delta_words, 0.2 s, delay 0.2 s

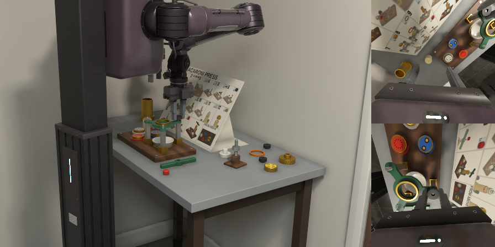R -20 496 1748, 0 100 1, 79 0 62, 28. L -123 389 1953, 0 100 0, -36 0 -93, 70. Base. Camera 630, 0 29 96, 100 -2 0

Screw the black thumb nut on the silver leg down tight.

R down 1 near 1 cw 26 open 10 L right 0 B500500500
